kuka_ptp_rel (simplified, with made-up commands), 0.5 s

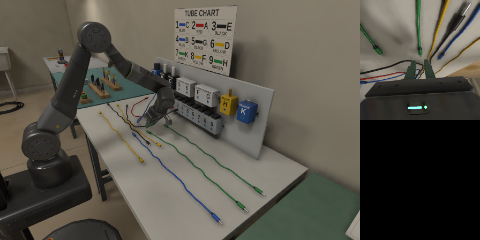R joints 4 42 80 35 73 -122, 533 39 915, -14 56 -82, -97 -24 0, 22. Torso joints 428. Base. Camera 106 -821 1422, 53 72 -45, 81 -59 1

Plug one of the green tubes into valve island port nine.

PTP_REL {A1 0.01, A2 2.11, A3 1.01, A4 0.58, A5 -2.54, A6 -1.88}
